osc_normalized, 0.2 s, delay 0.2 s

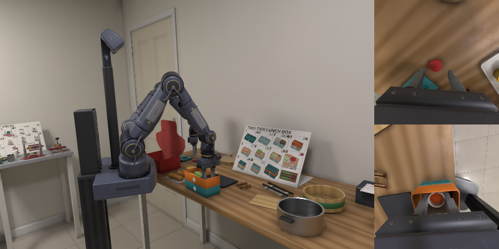R 416 -240 73, 0 0 -100, -93 -36 0, 40. L 490 305 65, 0 0 -100, -34 -94 0, 58. Base. Camera 51 -1419 559, 22 96 -16, 97 -23 -5

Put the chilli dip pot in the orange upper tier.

[0.000, 0.000, 0.000, 0.000, 0.000, 0.000, -0.01, 0.000, 0.000, 0.000, 0.000, 0.000, 0.000, -0.05, 0.000, 0.000, 0.000]
